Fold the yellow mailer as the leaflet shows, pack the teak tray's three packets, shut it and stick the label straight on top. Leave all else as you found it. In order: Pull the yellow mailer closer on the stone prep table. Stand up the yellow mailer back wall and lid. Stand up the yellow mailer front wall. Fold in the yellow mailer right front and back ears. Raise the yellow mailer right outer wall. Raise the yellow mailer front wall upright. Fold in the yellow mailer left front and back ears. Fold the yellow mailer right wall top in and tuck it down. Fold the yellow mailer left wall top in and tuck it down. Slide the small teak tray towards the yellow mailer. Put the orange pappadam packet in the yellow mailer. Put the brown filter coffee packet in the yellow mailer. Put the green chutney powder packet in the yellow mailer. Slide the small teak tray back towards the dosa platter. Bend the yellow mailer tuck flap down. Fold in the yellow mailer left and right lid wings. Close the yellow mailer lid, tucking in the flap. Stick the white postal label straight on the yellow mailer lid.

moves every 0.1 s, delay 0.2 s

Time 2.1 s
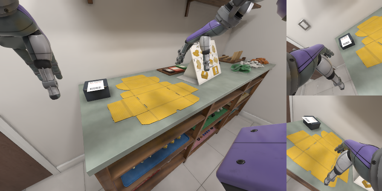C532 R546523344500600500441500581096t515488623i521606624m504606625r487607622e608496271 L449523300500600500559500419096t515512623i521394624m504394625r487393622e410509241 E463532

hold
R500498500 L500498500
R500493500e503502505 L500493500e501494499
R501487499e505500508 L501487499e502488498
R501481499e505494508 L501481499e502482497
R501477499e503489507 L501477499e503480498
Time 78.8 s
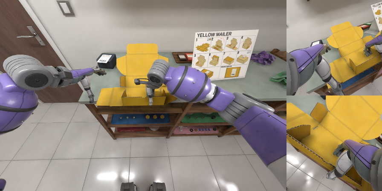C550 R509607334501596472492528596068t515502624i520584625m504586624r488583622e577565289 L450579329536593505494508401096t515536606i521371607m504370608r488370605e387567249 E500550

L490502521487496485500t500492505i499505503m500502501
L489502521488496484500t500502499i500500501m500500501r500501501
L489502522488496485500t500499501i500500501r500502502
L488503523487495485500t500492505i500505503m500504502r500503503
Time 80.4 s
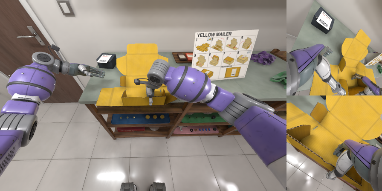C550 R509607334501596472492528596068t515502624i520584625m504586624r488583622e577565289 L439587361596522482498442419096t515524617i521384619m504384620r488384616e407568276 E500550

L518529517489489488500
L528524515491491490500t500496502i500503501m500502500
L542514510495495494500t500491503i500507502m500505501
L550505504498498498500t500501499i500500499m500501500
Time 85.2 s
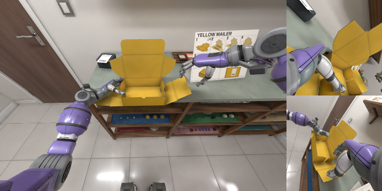C550 R556570332481598510416478550063t515508624i521586625m504586625r488586622e618546254 L474597350600505497498488401096t517518619i521389620m504388622r488388618e425597253 E500550

R542523524503481504500t500507500i500496500m500498500r500499500 Lt497480504m500506501r500503501
R538529521503482504500t500502500m500497500r500497500 Lt496488503m500504501r500504501
R532539515502484504500t500511500i500494500m500496500 Lt495498501i500502501m500501501r500502501
R521548510501487504500t500499500i500499500m500499500e478512526 Lt494505499i500499500m500499500r500501500
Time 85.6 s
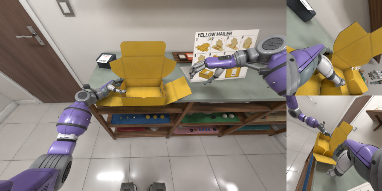C550 R572579341471595508408470526056t515513624i521583625m504584625r488584622e612552263 L474598350600505498498488401093t521502624i521395623m504393623r488391620e426598252 E500550

R509550505501490504500m500499500e479512522 Lt494502501i500502502m500503502
R500540502501493503500 Lt494503500i500502502m500502502
R498521501 Lt494503499i499502501r500499500
Lt494503499r500498500
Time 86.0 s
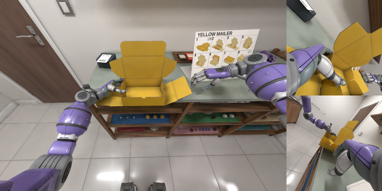C550 R577597344463593504408462511054t515513624i521582625m504582625r488583622e603557272 L474598350600505498498489401096t521508624i522393624m504395625r488392620e426598252 E500550

R500500500
Lt495496501i500504501m500505499
R496500499500500501500t500497500i500503500m500502500r500502500 Lt495496502m500505500r500501500
R489500496500498504500
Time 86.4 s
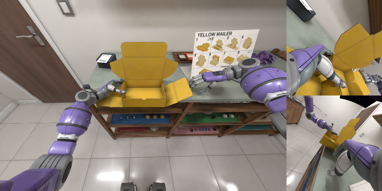C550 R576599344463593504408463510055t515512624i521582625m504582625r488583622e602558273 L474598350600505498498489401096t520510624i521397625m504396625r488390620e426598252 E500550

R482499494500497507500t500495500i500504500m500504500r500504500 Lt498505499i500492498m500495500r500503501
R479498494501496508500i500504500m500504500r500504500 Lt499511496i500481493m500489497r500497498
R485498496501497506500 Lt499512494i500484492m500489496r500495498
R493499499 Lt500507496i500491495
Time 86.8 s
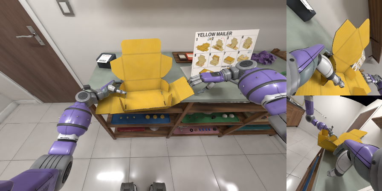C550 R570598342456590503411455507063t515508624i521586625m504586625r488587622e602561272 L474598350600505497498489401096t515512623i521396625m504394625r488392620e426598252 E500550

Li500499499
Lt501500500m500499500
R500500500 Lt500500501
R499499499 Li500501500
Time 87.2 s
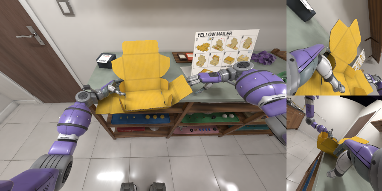C550 R568598342454588503412453505065t515507624i521588625m504587625r488588622e601561272 L474598350600505497498489401096t515519619i521387620m504388622r488387619e426598252 E500550

R498499499500500501500i500499500 L501499498
R493494499500499502500t500497500i500502500m500502500r500502500 Lt500499500i501501500
R485488500500497503500
R479483500500497502500t500498500 L500500500
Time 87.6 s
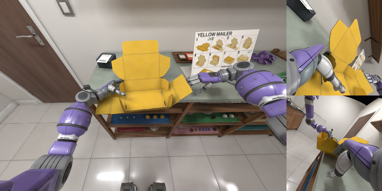C550 R567597342452588503412452505066t515506624i521588625m504588625r488588622e602561271 L475598349600505497498489401096t515519620i521388620m504387622r488387619e426598252 E500550

R477483500
R478484500500500499500
R478485499
R478485500500500499500
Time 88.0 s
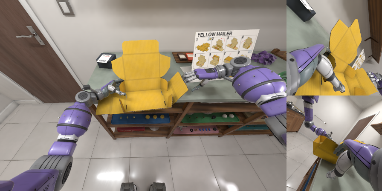C550 R558590342451587502413451503070t515504624i521589625m504589625r488590622e601561272 L475598349600505497498489401096t515518620i521388621m504387622r488387619e426598252 E500550

R478486500500500499500m500501500
R476487500500500499500 Li499499501
R475490500500500498500
R474492500500500498500e498497505
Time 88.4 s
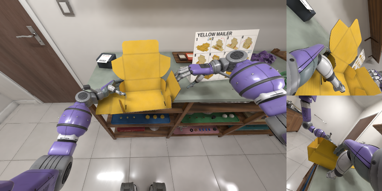C550 R549585342453588502412453503070t515504624i521589625m504589625r488590622e601561272 L475598349600505497498489401096t515518620i521387621m504387622r488387619e426598252 E500550

R474494500500500498500t500501500i500499500 Li500501500
R476498500 Li501499499
R479503500500500499500m500500501 Li501498498
R483507499500500499500t500501500i501500500m500499500r500498500 Li501496497
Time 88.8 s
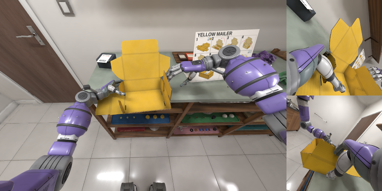C550 R539582342456590501410456503069t515505624i521588625m504589625r488590622e600561274 L475598349600505497498489401096t515518620i520389622m504387622r488387619e426598252 E500550

R485510500500500499500t500501500i500499500m500499500r500499500 Li501495496
R488513500500500498500t500503500r500497500 L500500500i501495495
R489514500500500497500t500510500i500495500m500498500r500496500 Li501496495
R491515500500500496500t501522498i500489499m500494499 Li500498497
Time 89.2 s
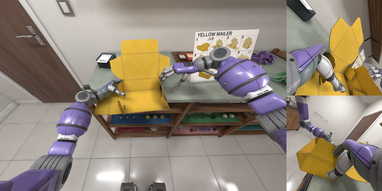C550 R533586342457590501410457503066t515506624i521586625m504588625r488588622e597563275 L475598349600505497498489401096t515518620i521386620m504387622r488387619e426598252 E500550

R493516499500500495500t502534494i500480498m500489499r500496500 Li500500499
R495516500500500495500t502524495i500485498m500489499r500497500 Li500502501
R497514500500500494500t499485502i500507501m500500501 Li500502502
R501511500500500494500m500505501 Li500503503
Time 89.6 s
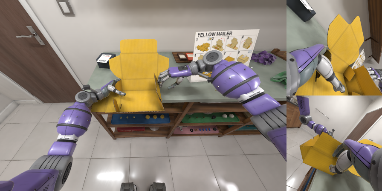C550 R530592341463593501407463503021t517537620i521568624m504577624r488583622e596564276 L475598349600505497498489401096t515518620i521384617m504387622r488387619e426598252 E500550

R504506500500500495500t499483503i500508501m500504501r500496500
R504505500500500496500t500494500i500502500m500502501r500498500 Li501504503
R502506500500500496500t500501500m500501501
R497508500500500495500i500498500m500499501r500498500 Li501503503
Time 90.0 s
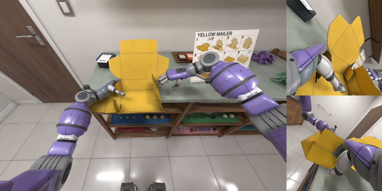C550 R531595342469595501405469503049t515515624i521579625m504579625r488580622e596564276 L474598349600505498498489401096t515518620i521386619m504387622r488387619e426598252 E500550

R493510500499500493500i500499500r500499500
R490511500499499492500r500496500 L501500500500501500500i500504502
R491511500500499493500t501512498i500494499m500498499r500494500
R493510499500500493500t501524495i500487498m500496498
